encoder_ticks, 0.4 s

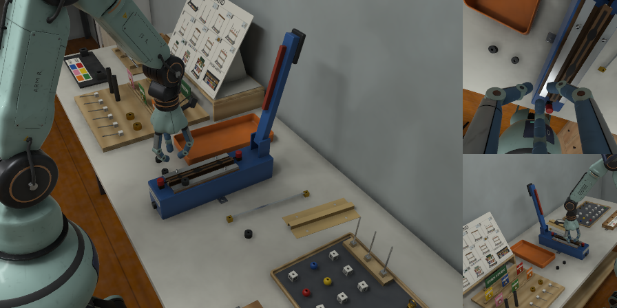R joints -18 11 128 -4 33 119, 332 111 136, 0 1 -100, -14 -99 -1, 27, tips 0 -22 146, 19 10 146, -19 11 147. Torso joints 268. Base. Camera 13 -769 863, 39 68 -62, 87 -49 0
1848,2169,3505,2003,2428,3399,27,0,-22,146,19,10,146,-19,11,147,268,0,0,2048

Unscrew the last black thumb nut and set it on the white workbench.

1948,2159,3534,2017,2404,3859,27,0,-21,146,19,10,146,-19,11,147,268,0,0,2048
